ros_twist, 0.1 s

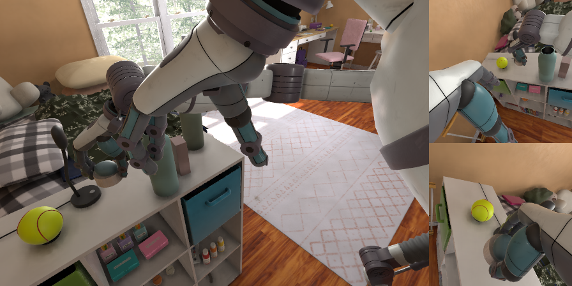R 1035 36 163, 0 -1 -100, 100 2 0, 60, tips 21 18 153, 30 100 154, 5 98 154. L 737 224 365, -9 -17 -98, -99 8 8, 119, tips 21 14 152, 30 -130 154, 6 -130 154. Camera 690 455 540, 11 -82 -56, -99 -9 -6

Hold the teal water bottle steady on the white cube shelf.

right_twist: {linear: {x: -0.047, y: -0.035, z: 0.206}, angular: {x: 0.02, y: -0.09, z: 0.99}}
right_gripper: {position: 0.045}
right_thumb: {thumb_x: 0.000, thumb_y: 0.000, thumb_z: 0.000}
right_index: {index_x: 0.000, index_y: 0.000, index_z: 0.000}
right_middle: {middle_x: 0.000, middle_y: 0.000, middle_z: 0.000}
left_twist: {linear: {x: 0.163, y: -0.140, z: -0.128}, angular: {x: -0.79, y: 0.32, z: -0.24}}
left_gripper: {position: 0.119}
left_thumb: {thumb_x: 0.000, thumb_y: 0.000, thumb_z: 0.000}
left_index: {index_x: 0.000, index_y: 0.000, index_z: 0.000}
left_middle: {middle_x: 0.000, middle_y: 0.000, middle_z: 0.000}
